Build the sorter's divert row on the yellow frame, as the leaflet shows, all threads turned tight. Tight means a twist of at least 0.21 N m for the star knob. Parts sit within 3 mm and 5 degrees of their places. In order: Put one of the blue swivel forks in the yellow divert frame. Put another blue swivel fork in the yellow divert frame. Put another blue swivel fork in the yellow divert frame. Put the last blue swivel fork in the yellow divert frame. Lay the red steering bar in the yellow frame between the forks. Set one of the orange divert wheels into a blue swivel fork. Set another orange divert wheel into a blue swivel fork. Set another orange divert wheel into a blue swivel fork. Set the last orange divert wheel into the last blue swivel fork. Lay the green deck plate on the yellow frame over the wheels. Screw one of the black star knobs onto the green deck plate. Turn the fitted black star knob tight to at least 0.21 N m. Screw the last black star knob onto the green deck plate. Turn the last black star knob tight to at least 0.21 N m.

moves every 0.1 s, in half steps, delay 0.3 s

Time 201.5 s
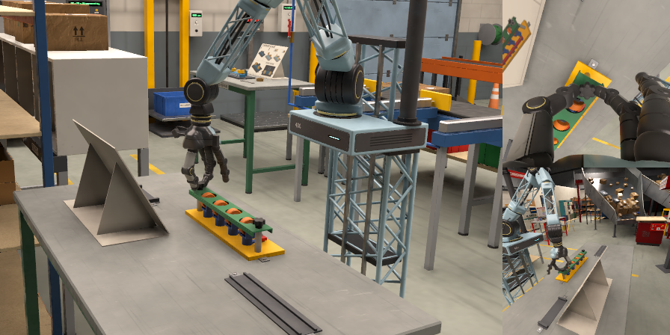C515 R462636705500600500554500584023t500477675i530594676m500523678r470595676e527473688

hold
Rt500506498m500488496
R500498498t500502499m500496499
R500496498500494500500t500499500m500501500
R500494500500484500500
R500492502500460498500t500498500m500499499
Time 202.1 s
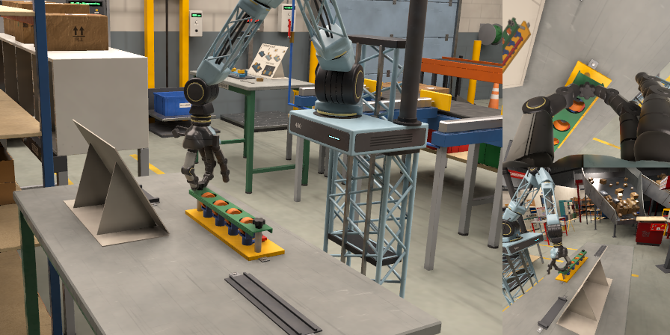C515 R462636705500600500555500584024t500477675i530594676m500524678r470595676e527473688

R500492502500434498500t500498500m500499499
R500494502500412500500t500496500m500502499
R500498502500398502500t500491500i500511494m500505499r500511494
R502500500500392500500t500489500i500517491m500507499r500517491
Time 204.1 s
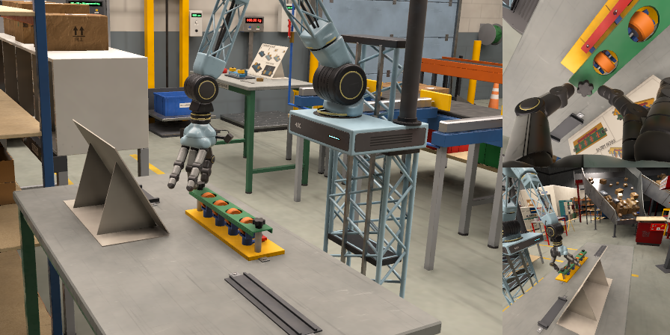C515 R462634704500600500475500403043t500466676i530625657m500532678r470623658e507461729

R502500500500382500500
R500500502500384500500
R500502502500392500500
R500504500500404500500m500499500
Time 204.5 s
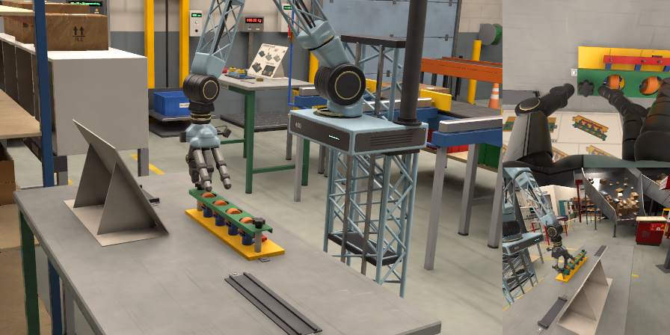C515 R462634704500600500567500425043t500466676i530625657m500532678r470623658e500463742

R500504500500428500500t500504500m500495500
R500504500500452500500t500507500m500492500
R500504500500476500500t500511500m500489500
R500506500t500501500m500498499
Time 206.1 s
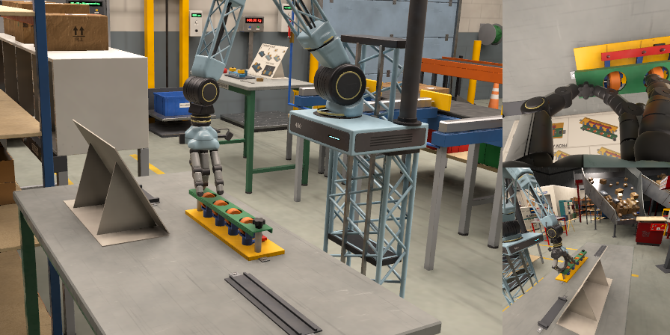C515 R462636704500600500513500401023t500475675i530606671m500521677r470606671e503463734

R498500499500624500500i500496502r500498501
R498500499500624500500i500496502r500498501
R498500500500624500500
R500500500500624500500
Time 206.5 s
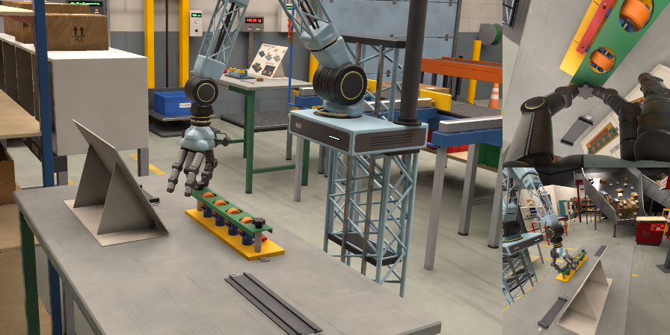C515 R462636705500600500431500428023t500475675i530598675m500521677r470603673e508463724

R500500500500622500500m500485495r500498501
R500500498500620500500
R500500498500616500500
R500500498500614500500
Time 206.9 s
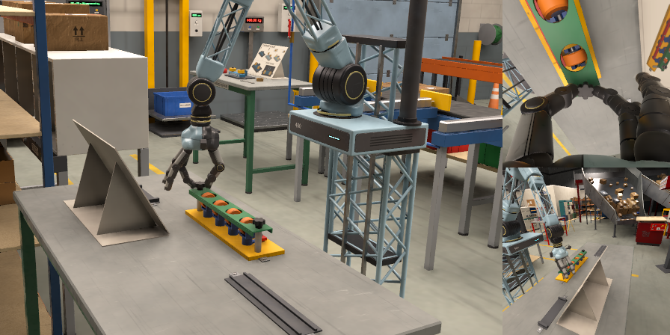C515 R462636705500600500400500509023t500475675i530595676m500521677r470601674e513464714

R500500498500612500500
R500500498500610500500
R499500496500608500500
R499500496500604500500e530520445
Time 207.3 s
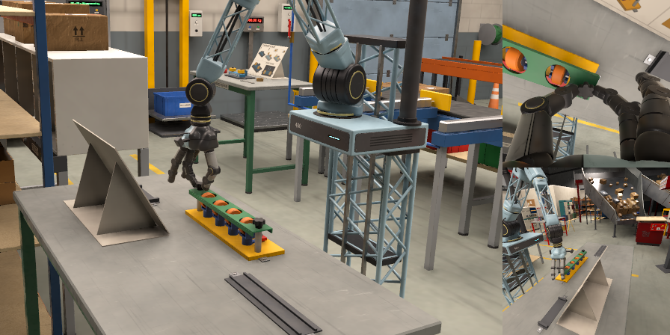C515 R462636705500600500440500580023t500475675i530595677m500521677r470600674e518466704

R499500496500602500500
R497500497498598500500
R498500499498588500500
R498500499500560500500
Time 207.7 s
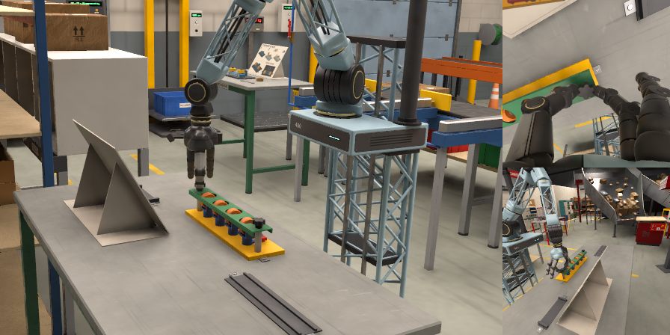C515 R462636705500600500511500599023t500476675i530595677m500522678r470600674e524470694

R498500499500526500500e512510481
hold
hold
R500500500500500500500
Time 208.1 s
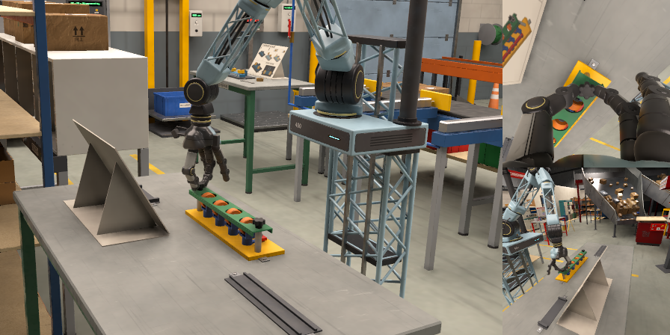C515 R462636705500600500554500584023t500477675i530595677m500523678r470600674e527473687

hold
hold
hold
Rt500508497m500482493r500498500
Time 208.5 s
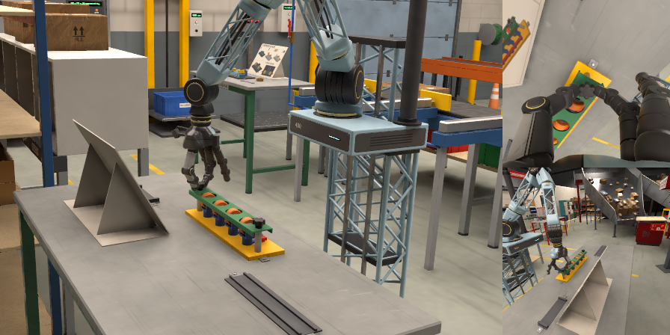C515 R462636705500600500555500584023t500477675i530595677m500523678r470600674e528474687

R500500500500500500500
Rr500498501
Rr500496502
hold
Rt500505499m500489497r500498500
R498498499t500501500m500498500r500502499
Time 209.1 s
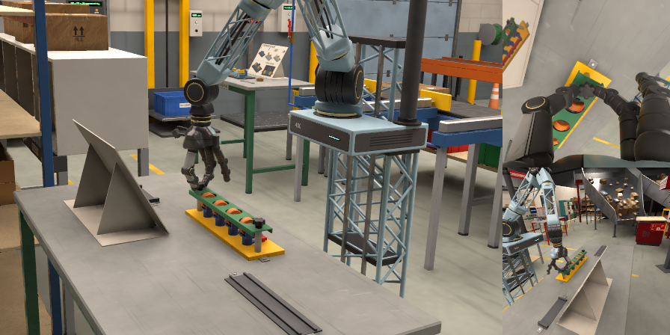C515 R462636705500600500555500583023t500476675i530595677m500522678r470598675e528474687

R498498499500496500500t500499500m500501500r500504498
R498496499500492500500r500503499
R500494500500478500500t500499499m500500499
R500492500500452500500t500498500
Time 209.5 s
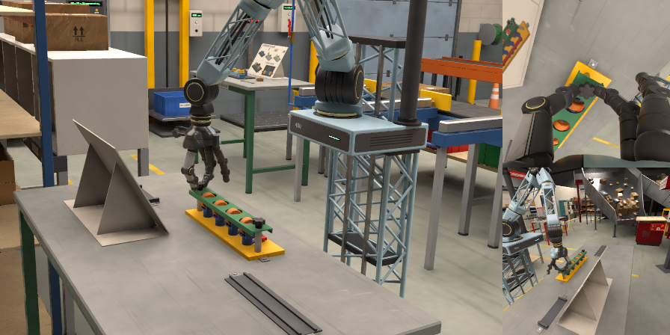C515 R462636705500600500555500583026t500476675i530595677m500524678r470597675e528474687

R500492502500428500500t500495500m500502499
R500494502500410500500t500492500i500513493m500506499r500512493
R500498500500398500500i500519490m500506499r500516490
R500500500500394500500t500494501i500519489m500505500r500516490
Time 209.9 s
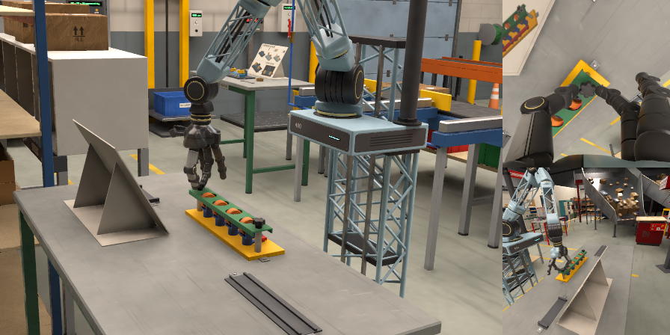C515 R462634705500600500527500596030t500474675i530595677m500527678r470598675e527470692

R500500500500394500500i500514490m500502501r500515490
R500500502500392500500m500500501r500511492
R500500502500390500500i500507494r500508493
R500500502500388500500i500506495m500499500r500504496
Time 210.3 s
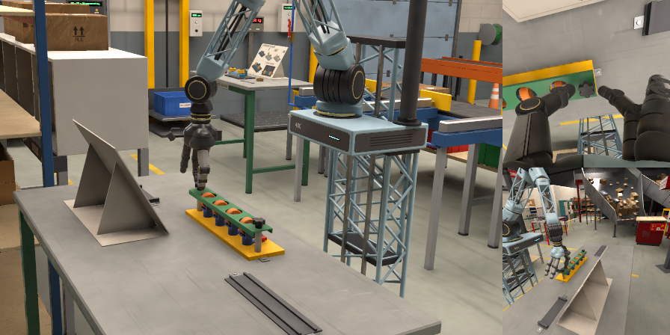C515 R461634705500600500455500589043t500467676i530614666m500533678r470616664e521466702

R500498500500384500500
R500500500500382500500
R500500500500382500500i500505496r500501499
R500500500500382500500i500505496
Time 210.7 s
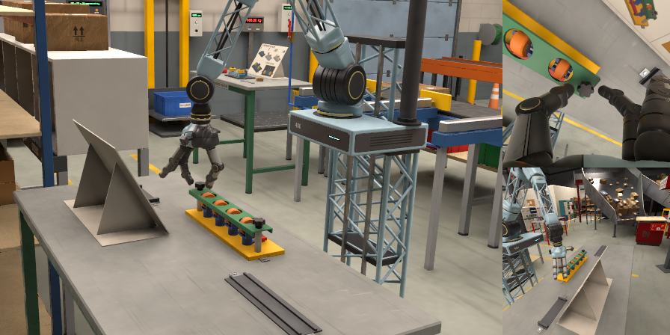C515 R461634705500600500404500528043t500466676i530616665m500532678r470624658e516463713

R500498500500380500500i500505496e479496540
R500500502500378500500i500505496
R502500501500378500500i500505496
R500500502500378500500
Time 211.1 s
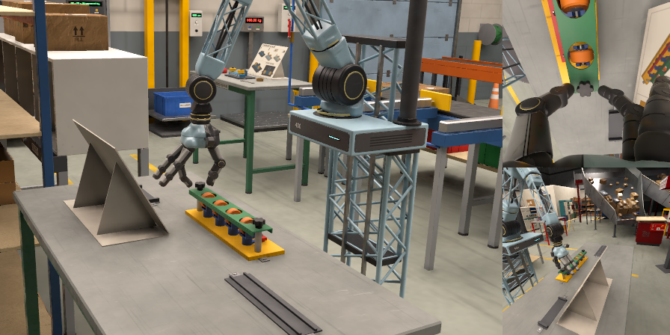C515 R461634705500600500416500445043t500466676i530620661m500532678r470624657e511462722

R500500500500378500500
R500500500500378500500
R500500502500380500500
R500500502500382500500
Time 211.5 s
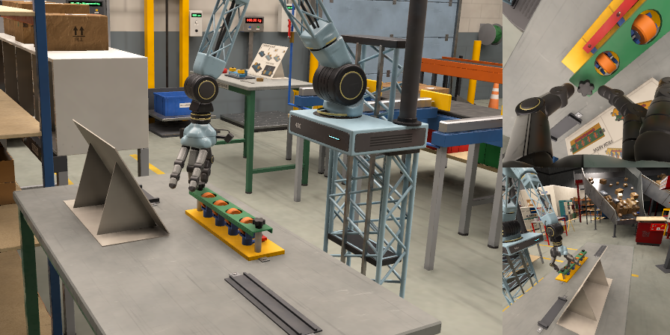C515 R462634704500600500490500401043t500466676i530624658m500532678r470624657e506462731

R500500500500382500500
R500500500500384500500
R500502502500394500500
R500504500500408500500t500502500m500498500
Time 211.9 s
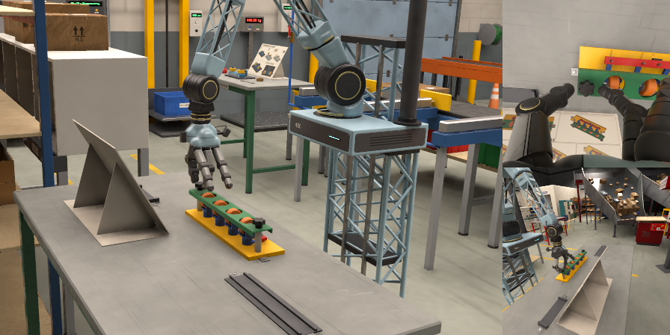C515 R462634704500600500570500428043t500466676i530625657m500532678r470624657e500463741

R500506500500432500500t500506500m500494500
R500506500498456500500t500509500m500491500
R500506500498480500500t500511500m500489500
R500504500500498500500t500503499m500495499r500500501
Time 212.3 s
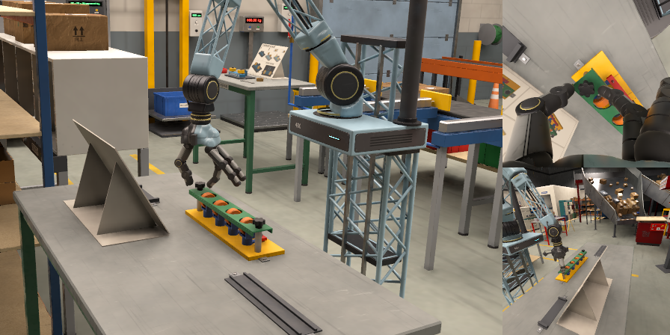C515 R462635705500600500599500487040t500468676i530625657m500531678r470624657e496465749

R500504500500512500500t500510497i500496503m500485495r500497503
R500502500500526500500t500516494i500493506m500474489r500493506
R500500500500556500500t500518493i500493506m500471488r500493506
R500500500500584500500t500518493i500492506m500471487r500492506
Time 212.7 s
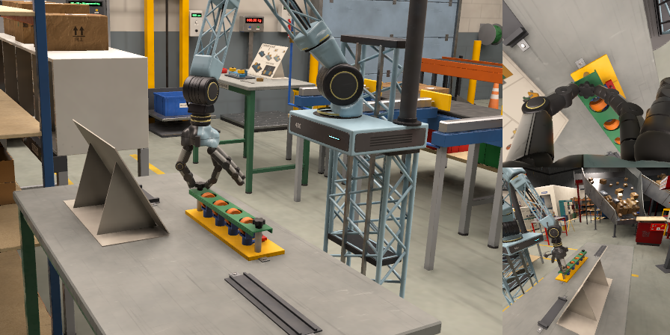C515 R462636705500600500600500493025t500475675i530624658m500523678r470624657e495465750

R500500498500606500500t500520492i500492506m500468485r500492506
R500500498500616500500i500492506r500492506e528490446
R500500498500620500500i500492505r500492505
R500500498500620500500i500492505r500492505
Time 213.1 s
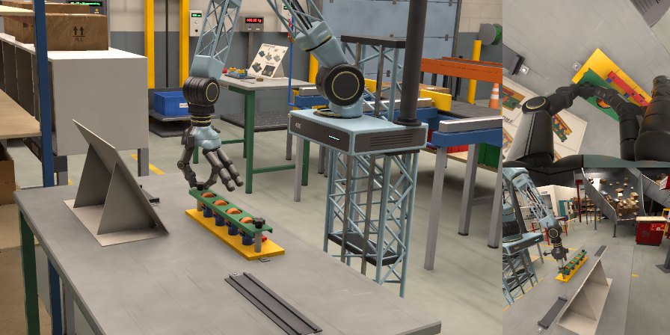C515 R462636705500600500582500443022t500477675i530614665m500521677r470615665e498464743

R498500499500620500500i500492505r500492505
R498500499500620500500i500492505r500492505
R498498499500622500500r500492505
R498500499500622500500
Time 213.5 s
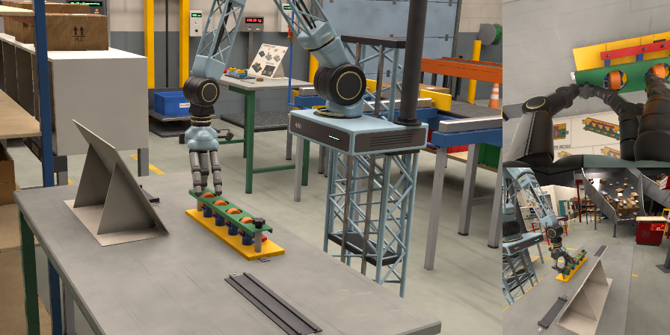C515 R462636705500600500509500400022t500477675i530605671m500521677r470606671e503463733

R498500499500620500500
R498498499500620500500e527504448
R498500499500620500500
R498500499500620500500
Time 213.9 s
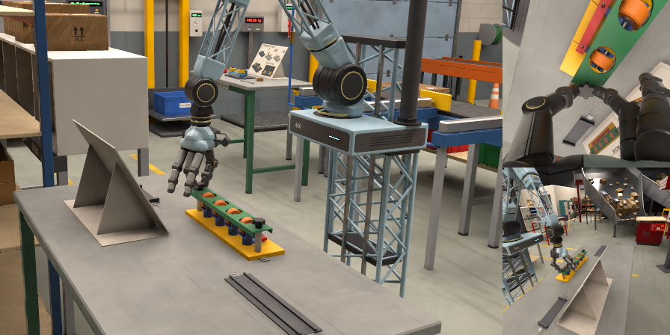C515 R462636705500600500429500429022t500477675i530599675m500521677r470598675e508463724

R498498499500620500500
R498500499500620500500
R498500499500618500500
R498498499500616500500e531514443
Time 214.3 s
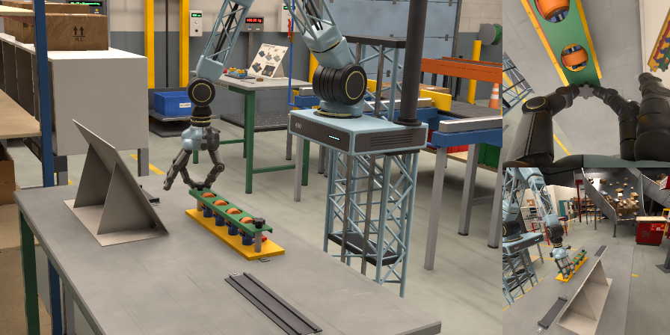C515 R462636705500600500400501508022t500476675i530599675m500521677r470598676e513464714

R498498499500612500500
R497500497500610500500
R498500499500608500500
R498498499500606500500
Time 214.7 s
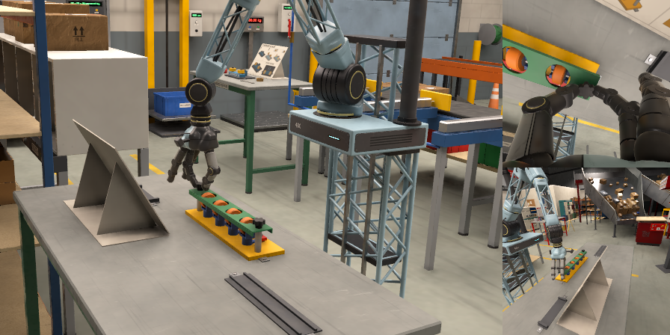C515 R462636705501600500432501573022t500476675i530599675m500521677r470598676e517466706

R497498497500602500500
R497498497500598500500
R497498497500588500500e527524452
R497498497500574500500
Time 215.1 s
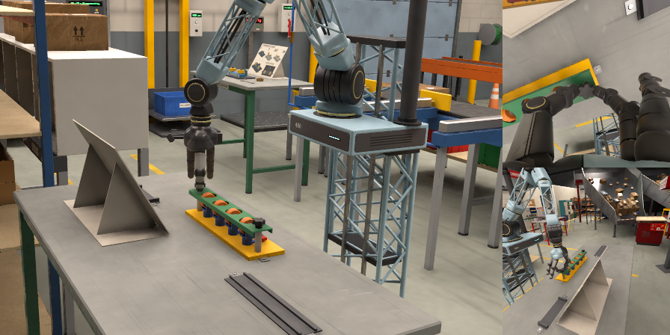C515 R462636705500600500503500600022t500477675i530599675m500521677r470598676e523469695

R498498499500552500500
R498498499500526500500
hold
hold
